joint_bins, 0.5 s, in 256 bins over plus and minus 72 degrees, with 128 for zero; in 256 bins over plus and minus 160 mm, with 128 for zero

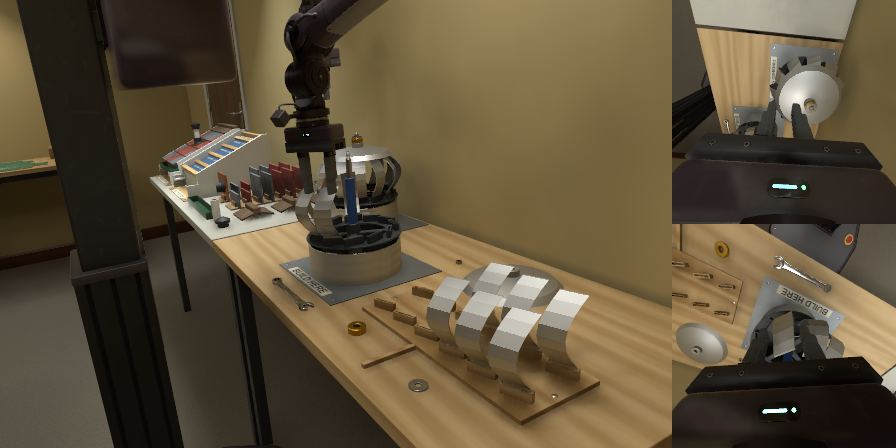R joints 88 14 -112 120 -73 -13 165, 287 -29 973, 1 -3 -100, -50 87 -3, 45. L joints 130 53 -138 96 -74 21 35, 496 358 1131, 0 0 -100, 100 0 0, 22. Torso joints 867. Base. Camera -114 -897 1183, 42 86 -29, 88 -46 -8

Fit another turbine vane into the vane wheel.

137 146 118 142 136 126 128 111 128 128 128 128 128 128 128 50 128 128 128 128
